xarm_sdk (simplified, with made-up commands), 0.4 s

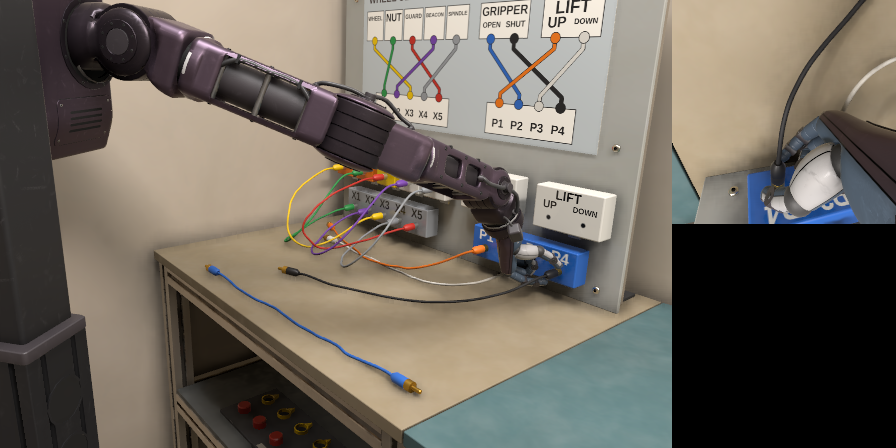R 335 -737 59, 29 -88 -37, 28 45 -85, 17, tips 12 19 104, 13 60 105, 5 36 62, -9 32 56, -18 33 50. Base. Camera -652 -627 408, 93 25 -28, 26 -97 1
arm.set_servo_cartesian([334.7, -736.6, 58.7, -113.6, 22.3, -171.3])
arm.set_gripper_position(180)
arm.move_thumb(12.4, 18.6, 104.2)
arm.move_index(13.2, 60.0, 105.0)
arm.move_middle(5.1, 36.4, 61.7)
arm.move_ring(-8.6, 32.3, 55.9)
arm.move_little(-17.7, 33.0, 50.0)
base.move(0.0, 0.0, 0.0)

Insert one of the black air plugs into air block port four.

arm.set_servo_cartesian([332.8, -716.1, 67.6, -113.1, 22.2, -171.7])
arm.move_thumb(12.4, 18.7, 104.2)
arm.move_index(13.2, 59.9, 105.0)
arm.move_middle(5.0, 36.5, 62.3)
arm.move_ring(-8.7, 34.2, 58.6)
arm.move_little(-17.0, 33.3, 49.3)
base.move(0.1, 0.0, 0.0)
